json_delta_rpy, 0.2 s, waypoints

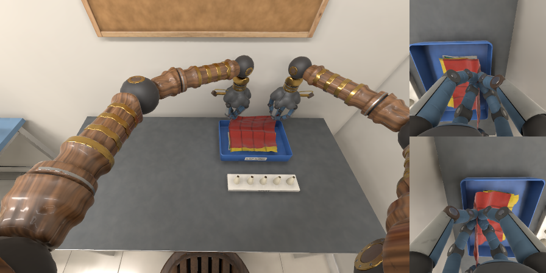R 763 -373 969, 4 0 -100, -69 72 -3, 2, tips 0 -11 177, 11 1 176, 1 10 176, -11 -3 177. L 772 -152 969, 4 0 -100, 72 69 3, 0, tips 0 10 182, 11 1 176, 1 -7 182, -11 2 176. Base. Head 0 52. Camera 115 -3 1639, 61 0 -79, 0 -100 0

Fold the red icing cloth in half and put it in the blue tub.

{"right": {"position": {"x": -13.6, "y": 0.5, "z": -10.5}, "rotation": {"roll": 0.0, "pitch": -2.2, "yaw": 0.0}, "grip": 0.00, "thumb": {"thumb_x": 0.0, "thumb_y": 15.2, "thumb_z": -9.7}, "index": {"index_x": -23.0, "index_y": -0.2, "index_z": -15.8}, "middle": {"middle_x": -0.6, "middle_y": -24.0, "middle_z": -16.3}, "ring": {"ring_x": 24.7, "ring_y": 2.4, "ring_z": -16.9}}, "left": {"position": {"x": -14.6, "y": 0.3, "z": -11.2}, "rotation": {"roll": -0.4, "pitch": -2.0, "yaw": 0.0}, "thumb": {"thumb_x": 0.0, "thumb_y": -26.9, "thumb_z": -17.5}, "index": {"index_x": -23.5, "index_y": -0.7, "index_z": -15.1}, "middle": {"middle_x": -1.9, "middle_y": 39.0, "middle_z": -25.2}, "ring": {"ring_x": 23.1, "ring_y": -1.8, "ring_z": -16.1}}, "base": {"forward": -0.1, "left": 0.1, "turn_left": 0.0}}
